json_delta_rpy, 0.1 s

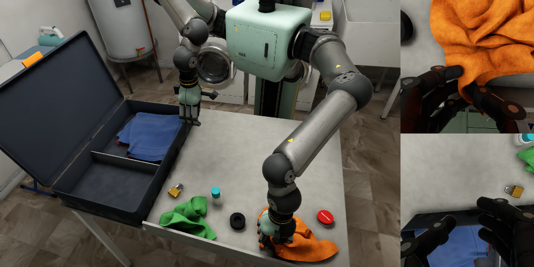R 518 6 261, 0 -1 -100, 92 39 0, 26, tips 0 -23 145, 23 21 147, 0 21 147, -23 21 146. L 652 428 82, 2 1 -100, -40 92 0, 3, tips 0 6 145, 23 -14 143, 0 -14 148, -23 -1 145. Base. Camera 974 529 853, -48 -53 -70, -67 74 -10

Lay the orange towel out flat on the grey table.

{"left": {"position": {"x": -2.4, "y": 2.0, "z": 9.9}, "rotation": {"roll": 0.2, "pitch": -0.7, "yaw": -0.1}, "grip": 0.00}}
